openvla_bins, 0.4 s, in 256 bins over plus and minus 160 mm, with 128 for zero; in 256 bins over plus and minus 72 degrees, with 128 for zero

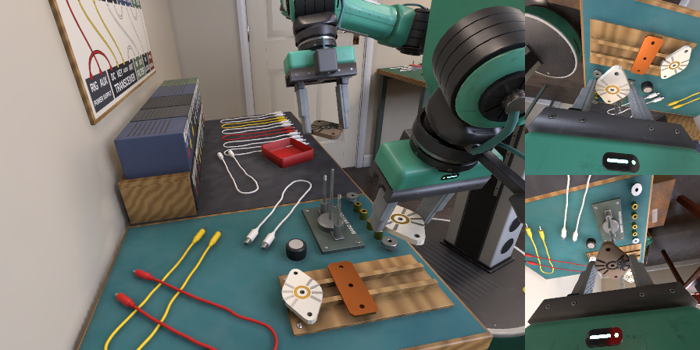R 108 -87 518, 13 99 8, 99 -13 9, 55. L 181 54 392, 1 66 75, -98 14 -11, 55. Base. Camera 359, -7 -89 -46

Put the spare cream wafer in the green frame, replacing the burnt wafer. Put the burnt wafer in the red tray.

118 116 198 128 128 128 104 100 79 167 128 129 128 104 128 128 128
